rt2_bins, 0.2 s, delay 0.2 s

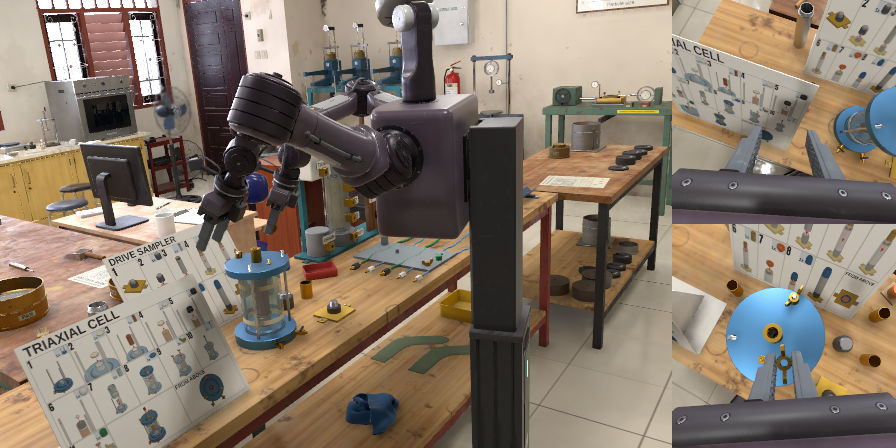R 490 -63 304, 39 12 -91, 29 -96 0, 17. L 457 248 376, 50 0 -87, 0 -100 0, 50. Base. Camera -298 1284 759, 39 -88 -28, -92 -38 -8

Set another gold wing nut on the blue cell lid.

0 132 155 112 128 128 144 255 128 129 128 128 128 128 140 128 128 128
